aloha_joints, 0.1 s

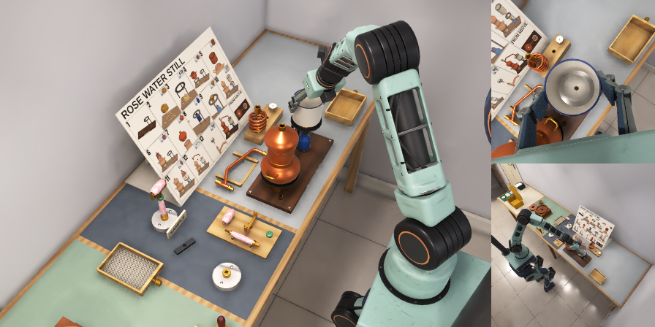R joints 26 31 -26 106 43 22 139, 462 -432 204, 37 -32 -88, -66 -75 0, 88. Torso joints 344. Base. Camera 81 645 1167, 33 -59 -74, -88 -47 -1
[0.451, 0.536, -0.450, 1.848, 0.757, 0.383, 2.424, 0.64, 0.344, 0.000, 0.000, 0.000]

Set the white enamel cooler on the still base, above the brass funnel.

[0.461, 0.541, -0.439, 1.851, 0.768, 0.373, 2.410, 0.57, 0.344, 0.000, 0.000, 0.000]
